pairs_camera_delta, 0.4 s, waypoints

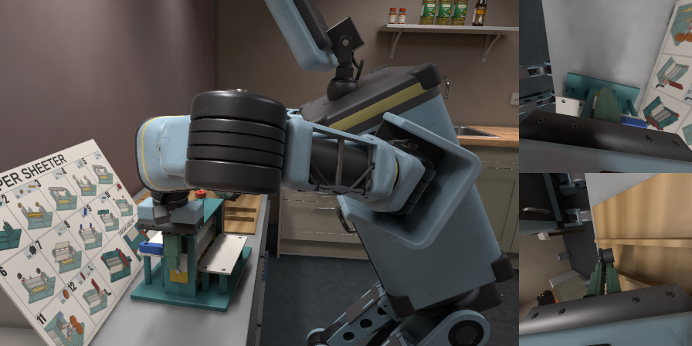R -108 74 1173, 70 71 5, -71 69 14, 5. L -165 171 699, -2 96 28, -99 -7 16, 0. Base. Camera 471, 3 -96 -27

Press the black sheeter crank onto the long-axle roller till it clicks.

R: position x=-3 y=+8 z=-49 rotation rx=-19.1 ry=-15.3 rz=-6.2 grip=-5 | L: position x=+0 y=+0 z=+0 | base forward=+0 left=+0 turn_left=+0.0
